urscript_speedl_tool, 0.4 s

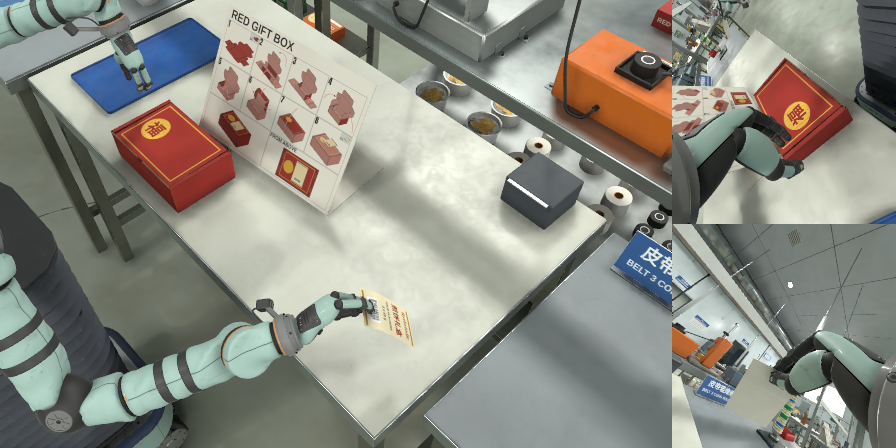R 37 881 535, 87 41 29, 42 -91 2, 0, tips 14 33 104, 18 41 105, 4 43 105. L -458 916 1140, -13 98 16, -71 -21 67, 30, tips 13 -18 104, 18 -61 106, 4 -61 105. Base. Camera 1870, -1 78 62, 100 1 0

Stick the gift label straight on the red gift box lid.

speedl(in_tool([-0.002, -0.001, 0.001, 0.00, 0.00, 0.00]), a=5) # right
rq_move(255) # right
set_thumb([0.000, 0.000, 0.000]) # right
set_index([0.000, 0.000, 0.000]) # right
set_middle([0.000, 0.000, 0.000]) # right
speedl(in_tool([0.000, -0.002, -0.001, 0.00, 0.00, 0.00]), a=5) # left
rq_move(161) # left
set_thumb([0.000, 0.000, 0.000]) # left
set_index([0.000, 0.000, 0.000]) # left
set_middle([0.000, 0.000, 0.000]) # left
set_base([0.005, 0.036, -0.053])
